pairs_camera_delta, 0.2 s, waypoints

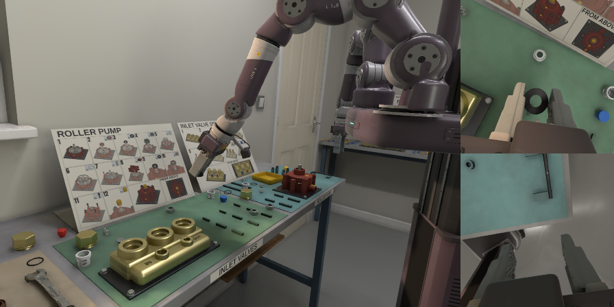R 521 -17 1331, -5 98 21, 61 -13 78, 58. L -97 49 831, -53 77 35, 36 -17 92, 31. Base. Camera 378, 5 -98 -20

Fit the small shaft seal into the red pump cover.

R: position x=+0 y=+0 z=+0 rotation rx=-0.2 ry=+0.3 rz=-0.4 | L: position x=+0 y=+0 z=+0 rotation rx=+0.0 ry=+0.0 rz=-0.1 grip=-1 | base forward=-31 left=-22 turn_left=+0.0
